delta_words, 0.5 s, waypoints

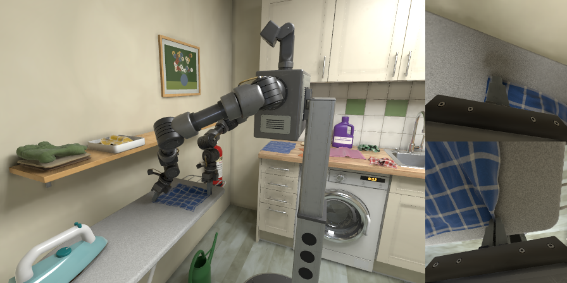R -22 556 1141, -5 100 -6, 44 7 90, 2. L -305 555 1068, -49 86 17, 32 0 95, 0. Base. Camera 1451, 0 23 97, 100 1 0

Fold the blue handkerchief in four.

R left 1 near 1 tipaway 0 close 2 L right 7 up 18 near 4 tipnear 1 open 12 B500500500
